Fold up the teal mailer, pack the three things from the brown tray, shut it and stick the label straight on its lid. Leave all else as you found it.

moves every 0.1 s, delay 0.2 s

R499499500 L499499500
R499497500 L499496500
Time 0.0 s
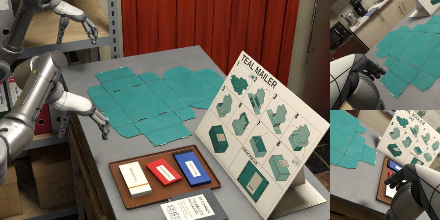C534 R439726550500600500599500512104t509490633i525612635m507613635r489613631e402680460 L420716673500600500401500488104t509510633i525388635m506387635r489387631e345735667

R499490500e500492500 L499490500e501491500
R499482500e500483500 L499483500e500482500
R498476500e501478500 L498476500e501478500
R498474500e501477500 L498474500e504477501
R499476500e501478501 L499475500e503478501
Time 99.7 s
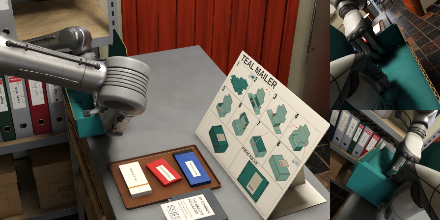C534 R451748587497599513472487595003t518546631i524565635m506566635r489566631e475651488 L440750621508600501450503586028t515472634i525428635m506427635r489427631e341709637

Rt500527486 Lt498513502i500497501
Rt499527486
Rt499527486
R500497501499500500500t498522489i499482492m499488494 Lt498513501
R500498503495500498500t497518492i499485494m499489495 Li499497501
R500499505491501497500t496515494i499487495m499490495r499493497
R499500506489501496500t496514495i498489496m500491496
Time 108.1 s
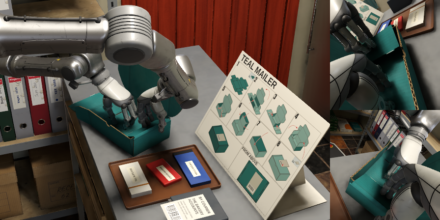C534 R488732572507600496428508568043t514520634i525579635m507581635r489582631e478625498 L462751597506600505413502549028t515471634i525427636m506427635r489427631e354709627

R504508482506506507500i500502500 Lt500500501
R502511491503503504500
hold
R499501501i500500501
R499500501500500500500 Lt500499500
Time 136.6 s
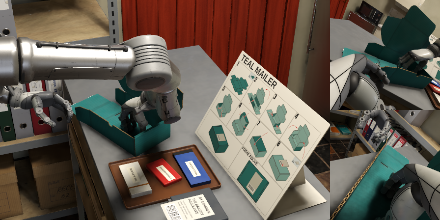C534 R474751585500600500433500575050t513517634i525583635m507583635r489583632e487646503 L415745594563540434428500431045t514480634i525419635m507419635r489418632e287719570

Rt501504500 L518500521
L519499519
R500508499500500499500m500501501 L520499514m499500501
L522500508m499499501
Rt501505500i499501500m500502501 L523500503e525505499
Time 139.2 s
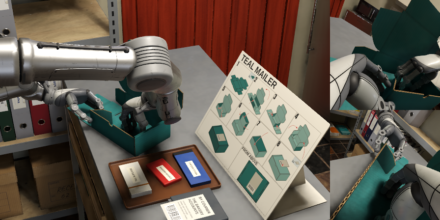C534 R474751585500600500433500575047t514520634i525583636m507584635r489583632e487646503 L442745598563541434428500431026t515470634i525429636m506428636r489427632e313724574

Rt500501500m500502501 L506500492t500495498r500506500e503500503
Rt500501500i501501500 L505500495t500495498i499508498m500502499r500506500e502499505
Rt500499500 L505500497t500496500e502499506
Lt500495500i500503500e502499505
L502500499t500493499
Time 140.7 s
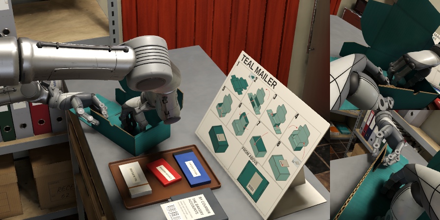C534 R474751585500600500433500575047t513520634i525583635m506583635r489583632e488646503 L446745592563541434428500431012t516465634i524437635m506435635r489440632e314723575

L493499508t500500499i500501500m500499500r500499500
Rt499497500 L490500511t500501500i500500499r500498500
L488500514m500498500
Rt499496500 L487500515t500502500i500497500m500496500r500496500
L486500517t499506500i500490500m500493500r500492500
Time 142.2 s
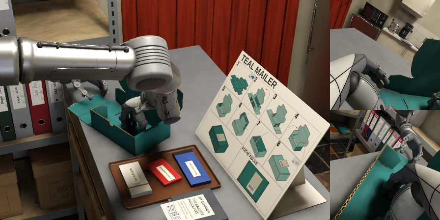C534 R474751585500600500434500575047t513519634i525582635m506583635r489583632e488646502 L444744638564540434428500431045t514480634i524419635m506419635r489419632e322707611

Ri500503501 L543500533
L539501502501500501500
L531503472
L513502470501500501500
Rt499495500m501504501 L494501480
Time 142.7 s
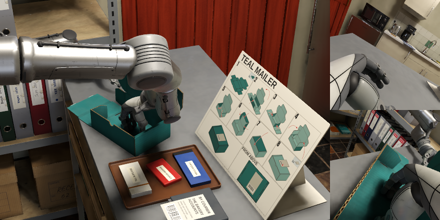C534 R474751585500600500433500575047t513519634i525582635m506583635r489583632e488645503 L465744652564539434428501431045t514480634i524419635m506419635r489418632e348698616

Rt499494500 L482501484
L478500482
L481500480
Ri500504500 L486500478
Rt499494500m500503501 L492499477m500500501
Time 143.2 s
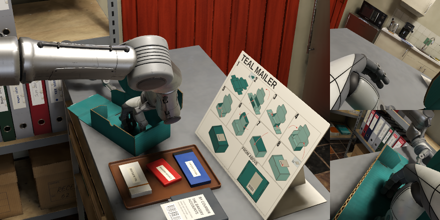C534 R474751585500600500433499575048t513519634i525582635m507583635r489583632e488646502 L461745638564541435428501431045t514479634i524419635m506419635r489418632e335707610

Rt499494501 L496499477
L501500478
L505500482t500502501
L505500489t499503501
Ri501503501
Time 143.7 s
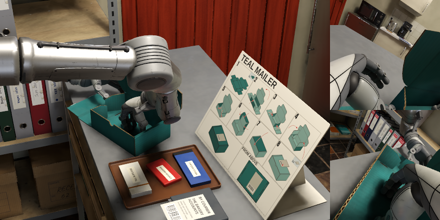C534 R474751585500600500433500575048t513519634i525583635m507584635r489583632e488646502 L458745628563541434428501431043t514478634i524419635m506418636r489418632e330711605

Rt499493501m500502502
hold
L501499498t500498500m500502500r500502500
L503499492t501494500i500504501m500506500r500506500
Rm499503501 L507499487500499500500t502490500i500507501m500509500r500509500
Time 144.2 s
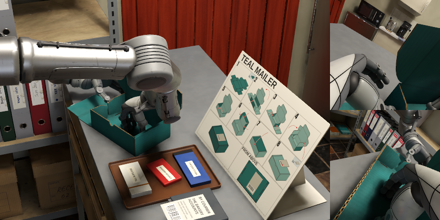C534 R474751585500600500433500575048t513519635i525583636m507583636r489583632e488645503 L459745625563541434428501431045t514480634i524419635m506418636r489418632e330711604

Rt499494500 L512500487t502489500i500510501m500511500
Ri500503500 L515500488t501494500i500506500m500506500r500506500
L515500491t501495499i500506499m500505499r500505500
Rm500503501 L513499492t500496499i500504499m500501499r500506500
L510499492t500493498i500505499m500502499r500506500
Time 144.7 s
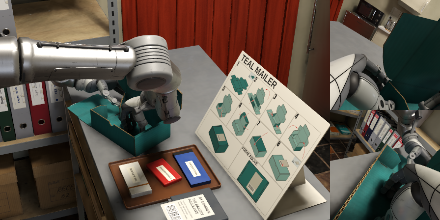C534 R474751585500600500433500575049t513519634i525583636m506583636r489583632e488646503 L465745619564540435428500430025t515470635i524428636m506430636r489429632e333713600

Rt499494500 L507500493t500494498i500503499
L505500494t500495499i500503499
L503500495t500496500m500501500r500501500
L501500496t500496500i500502500m500502500
Ri500502500 Lt500495499i500503500r500502500
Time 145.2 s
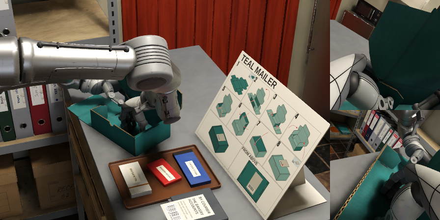C534 R474751585500600500433500574049t513518634i525584635m506583635r489583632e488646503 L469745616564540435428501430014t516464633i524434634m506432635r489435632e337713598

Lt500495498i500504499m500503499r500503499
L501500499t500497499i500504499
Rm501502501 Lt499500500i500503500m500502500
Lt499502500i500501500
Lt499502501m500500501r500501500
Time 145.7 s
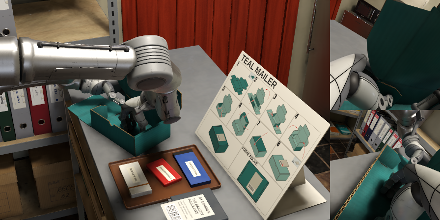C534 R474751585500600500433500575049t513518634i525584635m506583635r489583632e488646502 L469745615564541435428501430008t517460632i525436634m506435634r489436631e338714597

Ri499501500 L500500498t499502501
Lt499502501i499500500
Ri499501501
Rt499496501
Rt500503500i500498500m500499500 L499500499r500501500
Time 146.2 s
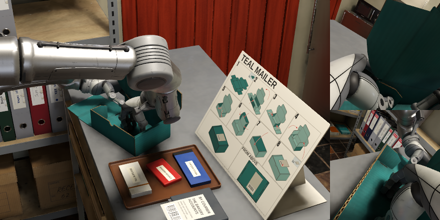C534 R474751585500600500434500575049t513518634i525584635m506583635r489583632e488646502 L469745615564541435428501430013t516464634i525435635m506435635r489436632e338714597

Rt501509499i500495499m500497499 L496499500i501500500r500501500
Rt500509499 L492499502m500499500r500499500
Rt500507500i500495500m500498500 L488499505t500501500i500500499
Rt500504500i500496500 L484499508i500500499m500500499r500500499
Rt500503500m500501501 L481500510i499500499m500500499r500501499
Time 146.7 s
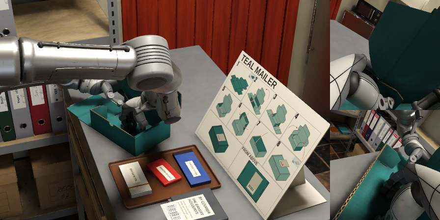C534 R474751585500600500434500575046t514521634i525584635m507581634r489583632e488645502 L467744616564541435428501430016t516465634i525433635m506432636r489433633e336714597

Rt500501500i499497500m500501500 L480500513t499504500i500497500m500497499r500498499
L480499516t499509500i500493500m500492499r500494499
Rt499500500i499498500 L475499521t498511500i500489500m500489499r500488499
L466497529m500492500r500490499
Rm500501500 L456493531i500497500m500497500r500495500
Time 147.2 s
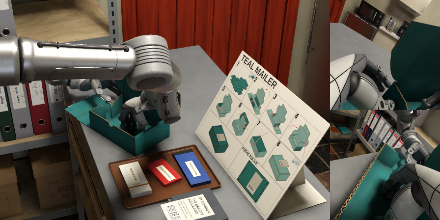C534 R474751585500600500433500574046t514521634i526583635m507581635r489583632e488645503 L457744623564540435429501430029t515471634i525426635m506426635r489428632e328713601

Ri499499500 L450487524r500499500e457489516
Rt500499500 L451485514505503498500m500501500
L460488505514508494500
L471492499521512491500
L480495496525514489500
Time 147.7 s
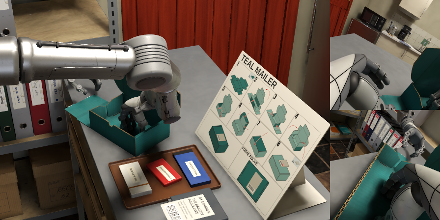C534 R474751585500600500433500574046t514520634i526583635m507582635r489583632e487646503 L433739635563543436427507432040t514477634i525421635m506421635r489421631e307708609

L486499494526514488500
L489500492526514488500
L491501491526515488500
L491501492526515488500
L491502492526514489500
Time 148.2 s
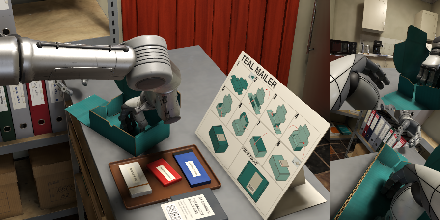C534 R474751585500600500433500574047t514520633i526583635m507582635r489583632e487646503 L422738633559559445420549466040t514478634i525421635m506421635r489421631e301709607

L491502491526514489500
Rt500500501 L491502491526514489500
L491503491526514488500
L491506491526514488500
L492511491526514489500
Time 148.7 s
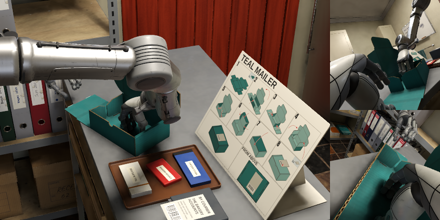C534 R474751585500600500433500574046t514520634i526583635m507582635r489583632e487646503 L417740630561570463431570517040t514478634i525421635m506421635r489421631e302711604

L495519491521511492500
L501528492511506496500
L507527490504502499500
L513515486
L513504487
